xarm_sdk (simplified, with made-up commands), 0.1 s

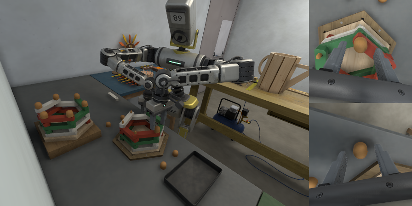R 285 -56 31, 0 0 -100, -26 97 0, 50. L 474 119 153, 0 0 -100, 97 -26 0, 50. Base. Camera 956 367 553, -76 -43 -48, -53 84 9
right.set_servo_cartesian([284.8, -56.2, 30.5, -179.9, 0.0, -165.1])
right.set_gripper_position(389)
left.set_servo_cartesian([473.9, 119.0, 153.4, -179.9, 0.1, 74.8])
left.set_gripper_position(390)
base.move(0.0, 0.0, 0.0)

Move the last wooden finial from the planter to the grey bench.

right.set_servo_cartesian([286.4, -54.6, 65.5, -179.9, 0.0, -165.1])
left.set_servo_cartesian([473.9, 119.0, 132.3, -179.8, 0.1, 74.8])
base.move(-0.1, 0.0, 0.0)
